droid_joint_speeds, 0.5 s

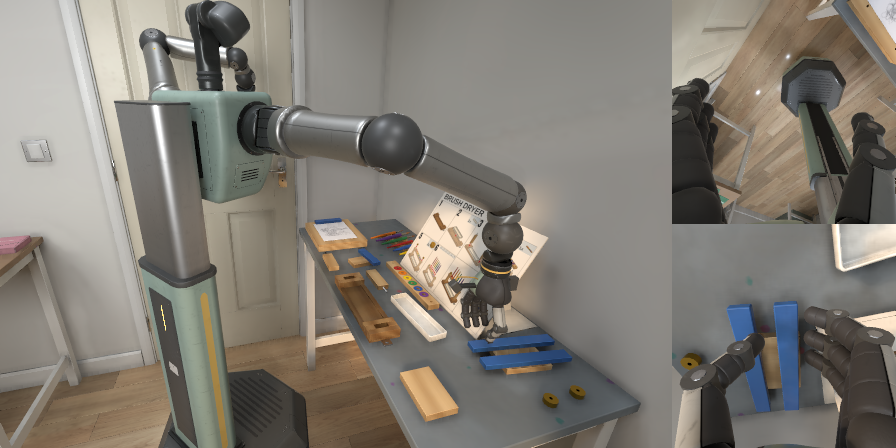R joints 78 109 -104 82 -65 7 19, 198 -735 74, 1 0 -100, 70 71 1, 37, tips 0 -28 145, 23 27 147, 0 27 147, -23 27 146. L joints -17 134 41 127 -73 42 -114, 398 277 394, 0 0 -100, 0 -100 0, 126, tips 0 76 145, 23 -74 147, 0 -74 147, -23 -74 147. Torso joints 773. Base. Camera -527 -842 575, 75 55 -36, 60 -80 1

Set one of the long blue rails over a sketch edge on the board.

[-0.02, -0.12, -0.20, -0.11, 0.22, 0.06, 0.08, 0.78, 0.000, 0.012, -0.002, 0.000, -0.009, -0.001, 0.000, -0.008, -0.002, 0.000, -0.003, 0.000, 0.00, 0.00, 0.00, 0.00, 0.00, 0.00, 0.00, 0.00, 0.000, 0.000, 0.000, 0.000, 0.000, 0.000, 0.000, 0.000, 0.000, 0.000, 0.000, 0.000, 0.000, 0.000, 0.000, 0.000]
